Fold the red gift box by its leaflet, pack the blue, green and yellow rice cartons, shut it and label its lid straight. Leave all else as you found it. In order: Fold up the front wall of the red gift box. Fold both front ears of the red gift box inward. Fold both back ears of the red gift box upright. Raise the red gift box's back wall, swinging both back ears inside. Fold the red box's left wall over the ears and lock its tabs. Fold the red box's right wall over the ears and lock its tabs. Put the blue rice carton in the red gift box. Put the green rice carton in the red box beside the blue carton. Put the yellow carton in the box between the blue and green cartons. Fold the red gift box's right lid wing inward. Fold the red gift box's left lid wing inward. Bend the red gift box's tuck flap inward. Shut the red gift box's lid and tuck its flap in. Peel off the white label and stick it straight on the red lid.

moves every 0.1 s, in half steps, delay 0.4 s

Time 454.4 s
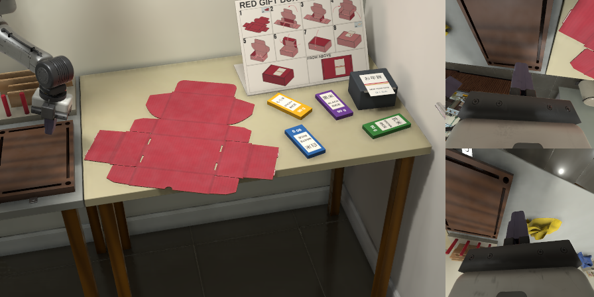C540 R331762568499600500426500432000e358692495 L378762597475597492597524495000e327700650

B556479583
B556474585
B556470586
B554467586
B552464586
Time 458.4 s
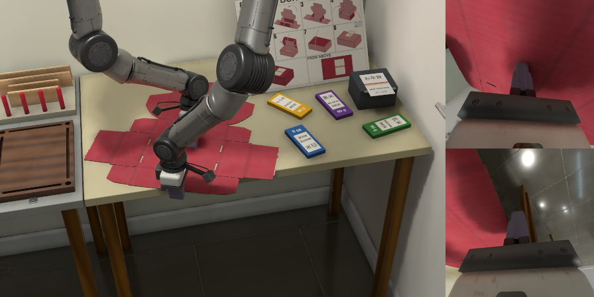C540 R463800567500600500481500402000e507687552 L470796616493592463517538591000e416703605

hold
hold
R504498499
hold
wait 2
R505500506 L500516500
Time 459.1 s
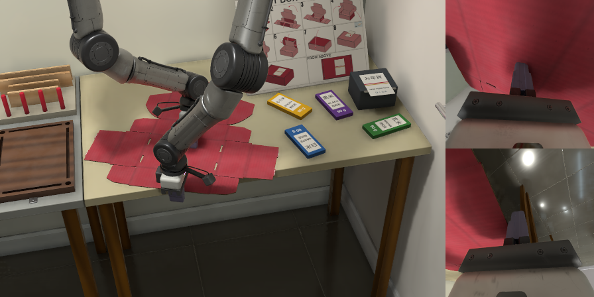C540 R462801567500600500481500402000e506687552 L470796616493592462517538591000e416703605

R507500512e496498498 L500518500
R508500517e496498498
R505498516
R504498515
R506500518
R504496519
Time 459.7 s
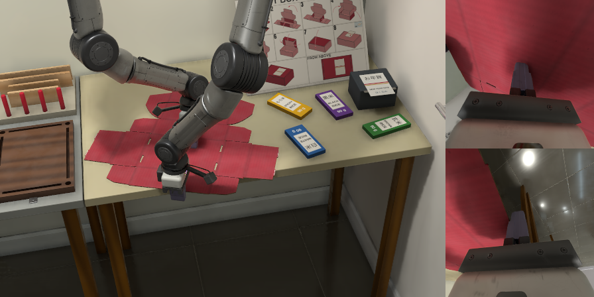C540 R463801569500600500481500402000e506687552 L470796616493592462517538591000e416703605

R504492519e496492491
R504484519e496488485
R503478518
R504474519
R503472518
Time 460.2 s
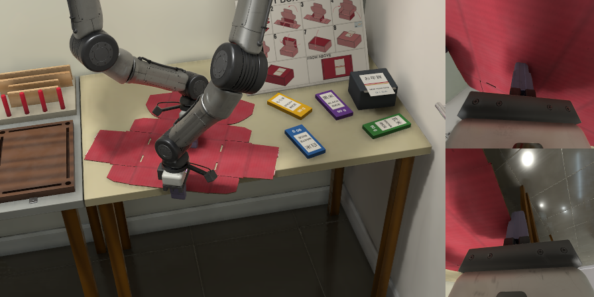C540 R464800569500600499481499402000e506687551 L470796616493593463517538591000e416703605

R504468522
R505468524
R506466528
R507466532
R507468537503500500500
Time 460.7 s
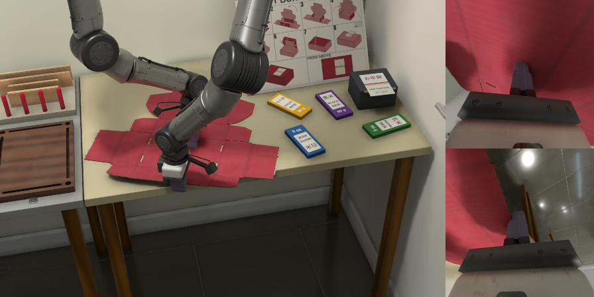C540 R464795571500600499482499402000e507684547 L470796616493593463517538591000e416703605

R507470540
R508474544e512502499
R510476547
R510482550
R509490548
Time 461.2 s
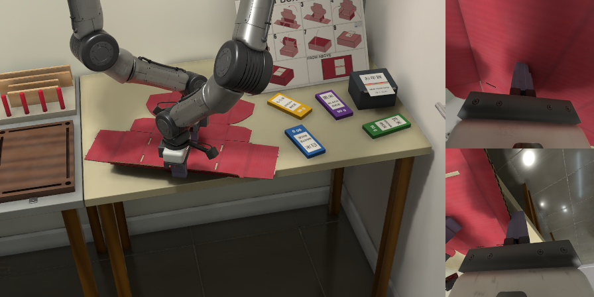C540 R465786577500600499482499402000e508680542 L470796616493593463517538591000e416703605

R509496546504500499500
R508502541509500498500
R507508540513500498500
R507512540516500498500e505514516
R507516537516500498500
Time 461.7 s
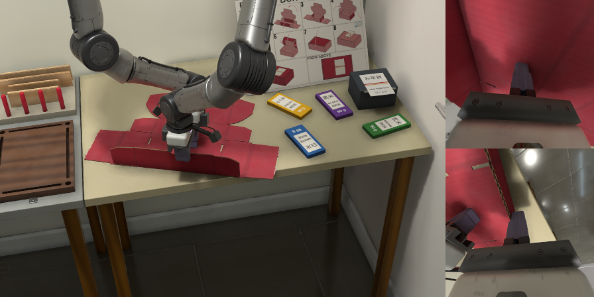C540 R467782588500600500482500402000e510682543 L470796616493593463517538591000e416703605

R507520532515500496500
R506520528513500498500
R504518522512500499500
hold
hold
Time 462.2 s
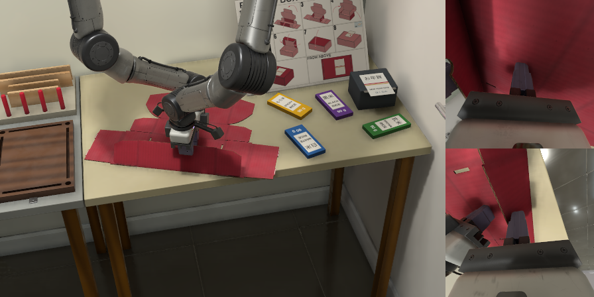C540 R469784596502599511482511402000e511684546 L470796616493593463517538591000e416703605

hold
hold
hold
hold
hold
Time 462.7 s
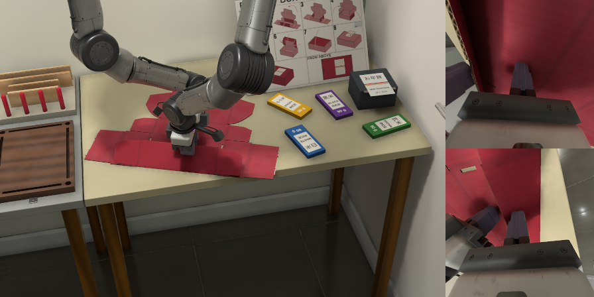C540 R469787599503599517482517403000e510686548 L470796616493593463517538591000e416703605

hold
hold
hold
hold
hold
hold
